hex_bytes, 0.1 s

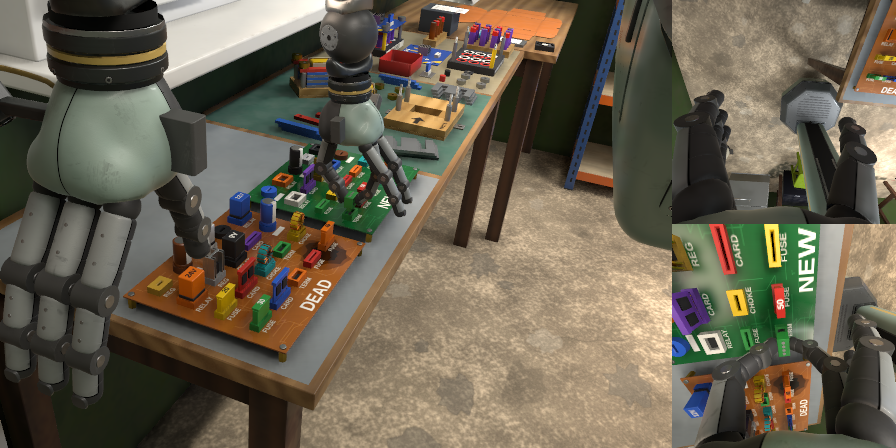R 58 432 827, 11 99 -4, 92 -12 -37, 7, tips 0 -14 144, 23 77 145, 0 11 146, -23 81 144. L -111 255 327, 0 100 0, 36 0 93, 126, tips 0 76 145, 23 -74 147, 0 -74 147, -23 -74 147. Base. Camera 471, 4 51 86, 100 -8 0

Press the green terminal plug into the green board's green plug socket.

7FA7FE8157FD7FE81CFFF800800800800800800800800800800800800800800800800800800000800800800800800800800800800800800800800800800
